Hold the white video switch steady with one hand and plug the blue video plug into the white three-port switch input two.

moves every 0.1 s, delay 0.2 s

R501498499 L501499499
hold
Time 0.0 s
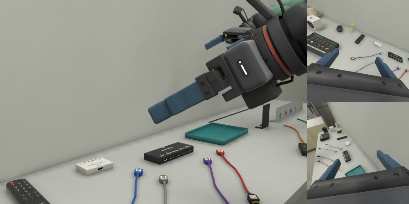C510 R556506547418541459453494588110e716433581 L508521359426550545549494587110e619550247

R501499499
hold
R501500499499499501500
R500501499498498501500
R499502499498498501500e493512511
R499502499498498501500e494515512
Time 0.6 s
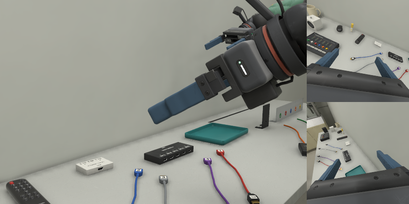C510 R556507547419540457452495587110e716435582 L508521359426550545549494587110e619550247

R498503498498497501500e491515512
R498504498497497501500e490517513
R497505498497496501500e490520515 L501498499
R497506497497495501500e489523516
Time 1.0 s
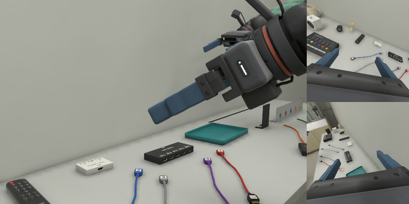C510 R554509547420537453448497586110e715442587 L509521359426550545549494587110e619550247

R496507496497496500500e488524516
R496508495496495500500e487526517
R495510494496494501500e485530518
R494511493497494501500e484530517
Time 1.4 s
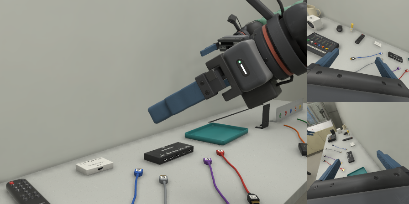C510 R552512546423535447444500583110e713449592 L508521359426550545549494587110e619550247

R493512492497494500500e483532517
R493513490497493500500e479532516
R492515488497492500500e477534516
R491516487497492499500e476537516
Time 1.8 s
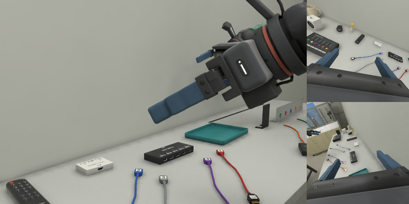C510 R549517543428531438436504577110e708462598 L508521359426550545549494587110e619550247

R491517485497492499500e473537514
R490517483498491499500e471536513
R489518481499491498500e467537511
R488518479499491498500e465535509
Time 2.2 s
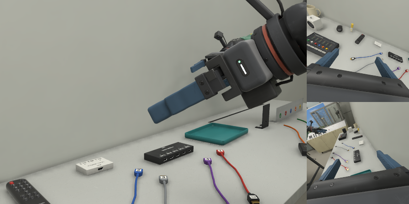C510 R545525538436528429427509568110e700477604 L508521359426550545549494587110e619550247

R487520477499490498500e463537508
R487519475500490498500e462536506
R486521473501490498500e459536504
R486520471502490498500e458534502
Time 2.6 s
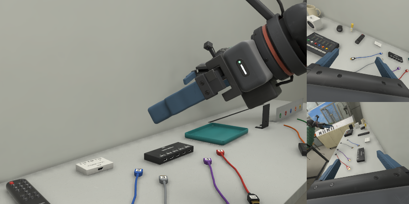C510 R538535528450529418418512555110e683496609 L508521359426550545549494587110e619550247

R486519471503490497500e456531499
R486519469504490497500
R485519468505490497500
R484519467506490497500e452526492 Le497502503
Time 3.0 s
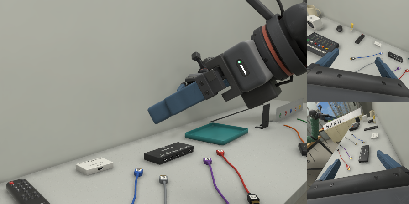C510 R533544517463533413411514544110e670506609 L508521359426550545549494587110e619550247

R484517467507491498500e450522489
R484516464508491498500e449521487
R484517465508491497500e449518485
R484514467508492497500e450514483
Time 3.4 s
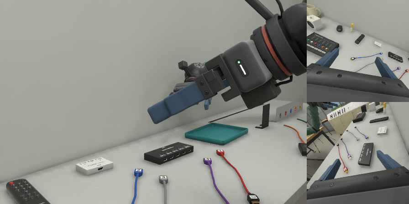C510 R525554501479543412406515529110e647518604 L508521359426550545549494587110e619550247

R484512467509492498500e450511481
R485512468510493499500e451508479
R485510469511494499500
R485508470511494499500
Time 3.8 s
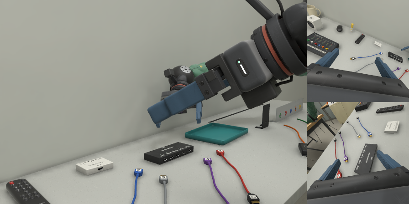C510 R517561486492554416403515519110e627522597 L508521359426550545549494587110e619550247

R485508471511494500500
R485506472511495500500e457499475
R485504474511496500500
R486502476511497501500
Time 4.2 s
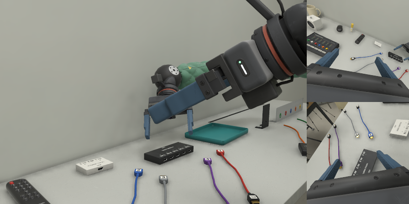C510 R511565475499566425402514513110e614523590 L508521359426550545549494587110e619550247

R487502477511497502500
R487501478511498502500
R488499479510498502500
R488498481510498502500
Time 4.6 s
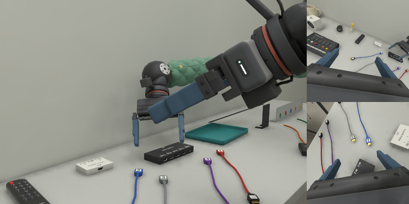C510 R503568463503578438401511509110e597520578 L508521359426550545549494587110e619550247

R488498483510499502500
R490498485509499502500
R491496486508499502500e478490479
R492496488507500502500e481491481
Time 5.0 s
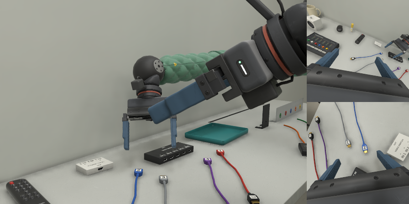C510 R498568456502586449401507508110e589518572 L508521359426550545549494587110e619550247

R492495489506500503500
R494496491505499502500
R495497493504500501500
R496497494504500502500
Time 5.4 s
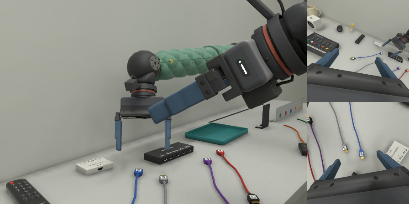C510 R494567449499591459400502508110e581513564 L509521359426550545549494587110e619550247

R497497496
R498497497502500501500
hold
hold
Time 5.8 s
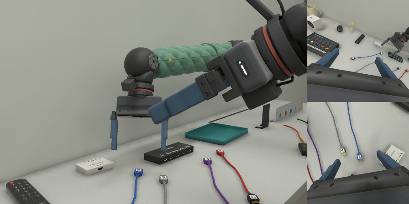C510 R492566447498593464400500508110e579511561 L508521359426550545549494587110e619550247

hold
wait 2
R502497500
hold
hold
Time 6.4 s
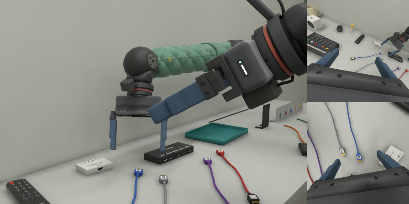C510 R492566447497593464400500508110e578511561 L508521359426550545549494587110e619550247

hold
R501506498498500500460 L501499500500500500460
R501514495497500500460 L501499500500500500460
R500521493498500501460 L501499500500500500460
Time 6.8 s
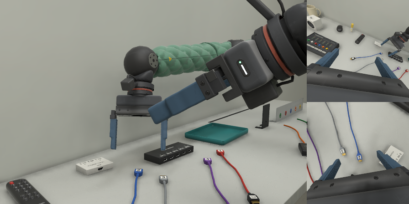C510 R492567446497593463400500508110e579512561 L509521359426550545549494587104e619550247

R500523490499500501460 L501498500500500500460
R500521491500500500460 L501498500500500500466
R500517493500500500474
R501511495
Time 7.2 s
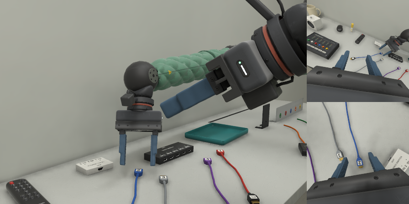C510 R491577443497592462400500507041e577517559 L508521359426550545549494587036e619550247

R502506497 L502498501
hold
hold
R501498500500500500464
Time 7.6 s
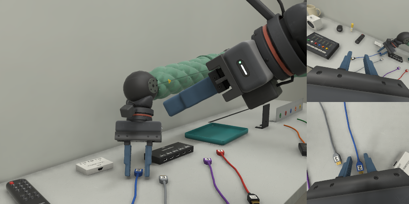C510 R492581441497592461400500508036e576519558 L509521359426550545549494587036e619550247

hold
hold
R501499500
hold
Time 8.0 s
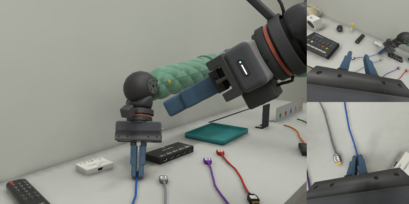C510 R491581441497592462400500508006e576519558 L509521359426550545549494587036e619550247

hold
hold
hold
L502497500
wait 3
R500494500498503497500 L500499504504499499500
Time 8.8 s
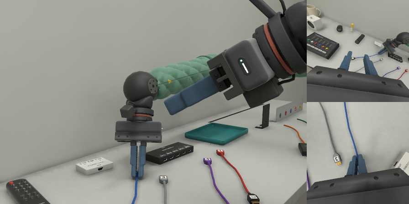C510 R491581441497592462400500508006e576519558 L509521359426550545549494587036e619550247

R500489500495505493500 L498500509508498497500
R500484499492507490500 L497501513511498496500
R499480498490508488500e497505495 L496501516513498495500
R499479497489509487500e496505494 L496502518514497494500
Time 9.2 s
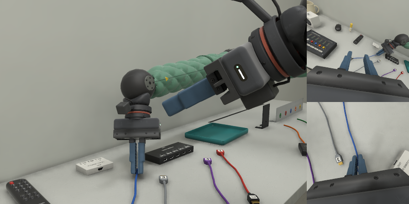C510 R491577441503589455402510514006e577520558 L508522362427548549547483587036e618553249

R498478496489509487500e496506494 L496502518514497494500
R498480495490509487500 L495503519515497495500
R497478493490509487500 L495502520515497495500
R496478492490509487500 L495502521514497494500
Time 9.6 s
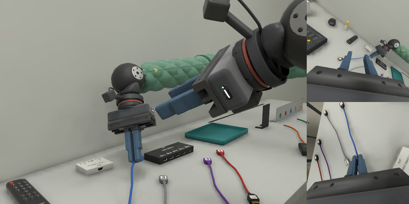C510 R490568439513580441409533524006e577521558 L505523370429543556541460582036e614561256

R496477493490510487500 L495502521514497494500
R496477492490510487500 L495503522515497494500
R495478491491509487500 L495503522515497495500
R494479490491509487500 L494503522515496495500
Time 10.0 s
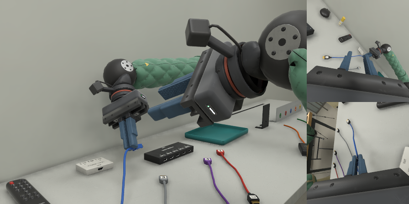C510 R488559436518567428422554530006e576523556 L502525380430536562533439573036e610571265

R494478490490510487500 L494503522515497494500e492524526
R495478489490510487500 L494502522515497494500
R494479489491510487500e494506491 L495503521514497494500
R493479488491510487500e494505491 L494503522515497494500
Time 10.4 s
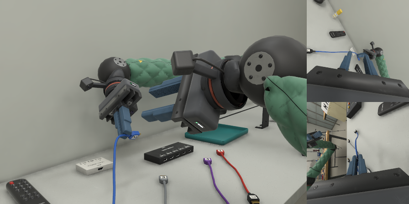C510 R485551432519554418437571532006e575525555 L499527389430529565525424560036e608578273

R494480488491510487500 L493502521515496495500
R494482488491510487500 L493502520515496495500
R494482488490510487500 L494502520515497494500
R494483488491511487500 L493502518515497494500
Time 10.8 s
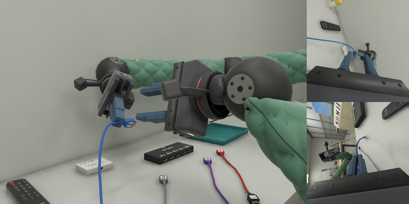C510 R481542427515537408461588528006e574527554 L495529400429519567513409539036e606592290

R494483488491511487500 L493501517515497494500
R494485488491511487500 L493500516515497495500e502521536
R494487489491511488500 L492501515515496495500e503519536
R494488489491511488500 L492501514515496494500e503520539
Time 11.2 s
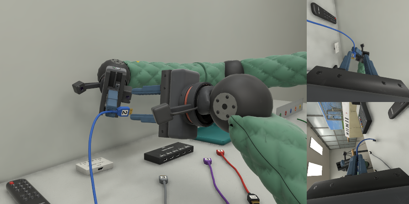C510 R479536422507523403481596522006e575529554 L492530407428511568504402521036e606600302

R495490490492510488500 L493500511515497494500e504518538
R496492492493508490500 L494499507512497496500
R498494494495506493500 L496499504508498497500
R500497497498503497500 L499498502504499498500
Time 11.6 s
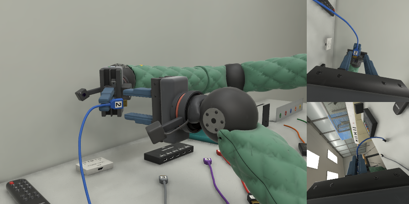C510 R475532418493509401504599509006e576533554 L488531413424502565494400496036e608610321

hold
L501498499
hold
hold
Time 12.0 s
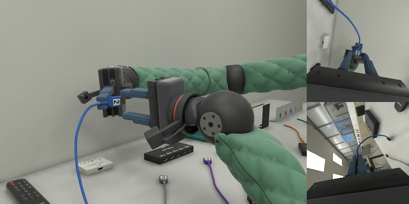C510 R475531417491508401507599507006e576533554 L487531413424501565493401493036e608611324

hold
R502498498
R502498497
L502498498
hold
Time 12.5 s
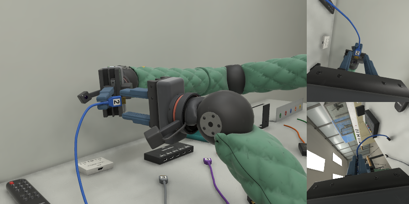C510 R475531417491508401507599507006e576533554 L487531413424501565493401493036e608611324

L501498499
hold
L497498502500500501500
L491499507501499502500
L488499510501498502500
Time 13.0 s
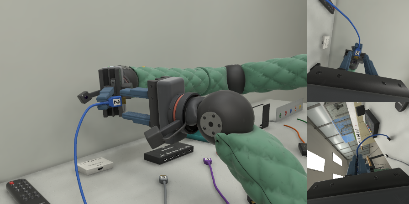C510 R475531417491508401507599507006e576533554 L487530413424501565493401493036e608611324

L488499510
R501498499 L491498507
L495498504
L499498502
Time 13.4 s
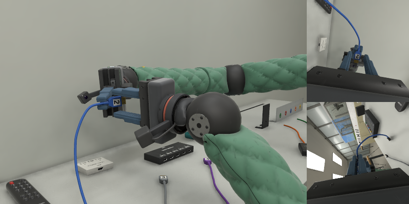C510 R475531417491508401507599507006e576533554 L482531417423499563495400492036e606611329

hold
L501499499
L501499499500500500464
hold
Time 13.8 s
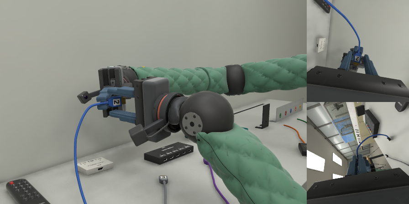C510 R475531417491508401507599507006e576533554 L480531419423499563495400492036e605610331

hold
hold
hold
hold
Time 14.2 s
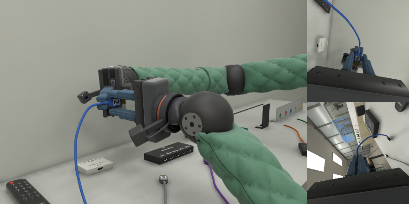C510 R475531417491508401507599507006e576533554 L480531419423499563495400492019e605610331

hold
hold
R501498499500500500520
hold
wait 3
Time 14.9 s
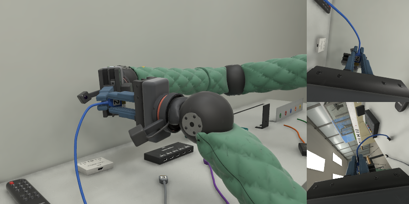C510 R475531417491508401507599507026e576533554 L480531419423499563495400492019e605610331

hold
R502498505
R503497515
R504497519502500503500 L501498501497501501500e493492490
